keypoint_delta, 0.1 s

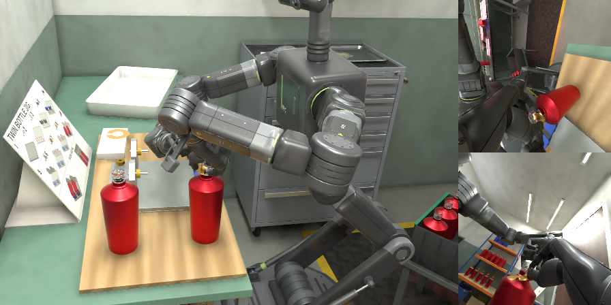R -46 544 996, 51 29 -81, 11 -96 -27, 0, tips 15 39 124, 16 52 125, 7 44 72, -10 41 64, -21 40 57. L -35 535 937, -25 74 63, -94 -34 3, 12, tips 15 -28 124, 15 -66 126, 7 -44 74, -10 -40 66, -22 -39 60. Base. Camera 762, 2 46 89, 100 -5 0

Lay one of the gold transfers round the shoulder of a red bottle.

R500500500t500501500i500499500m500500499r500500500l500500500 L500501502497498500505501500t500500500i500500500m500500499r500500499l500500499 B500500500
